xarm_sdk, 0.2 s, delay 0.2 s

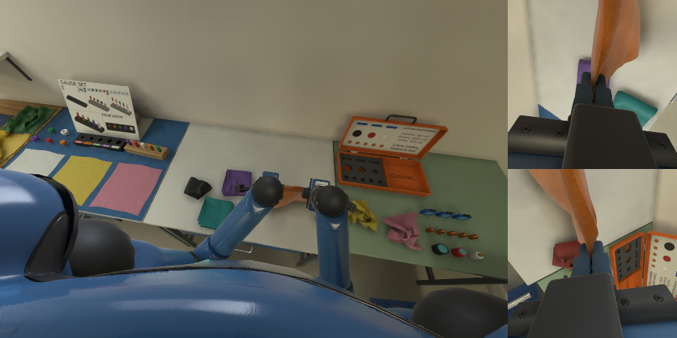R 418 -138 1070, 52 0 -86, 86 -1 52, 7. L 418 12 1070, 51 0 -86, -86 0 -51, 7. Base. Head 10 58. Camera 98 12 1688, 52 9 -85, 17 -98 0
right.set_servo_cartesian([417.8, -138.5, 1069.9, 149.0, -0.2, 89.6])
right.set_gripper_position(61)
left.set_servo_cartesian([418.1, 11.9, 1069.5, -149.1, -0.1, -90.1])
left.set_gripper_position(65)
base.move(0.0, 0.0, 0.0)
head.move(10.0, 58.1)

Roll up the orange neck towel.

right.set_servo_cartesian([458.2, -138.9, 1116.9, 141.0, -0.2, 89.6])
right.set_gripper_position(43)
left.set_servo_cartesian([458.6, 11.6, 1116.6, -141.1, -0.1, -90.1])
left.set_gripper_position(49)
base.move(0.0, -0.1, 0.0)
head.move(10.1, 58.0)
